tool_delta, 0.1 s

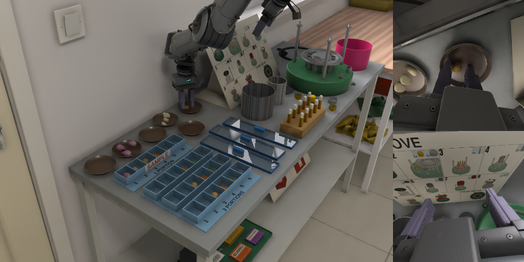R 253 483 1504, -34 87 35, 53 -12 84, 94. L -38 711 1315, 0 100 0, 93 0 38, 26. Base. Camera 739, 0 53 84, 100 0 0

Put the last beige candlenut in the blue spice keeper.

R500500500 L500499501500500499500 B500500500
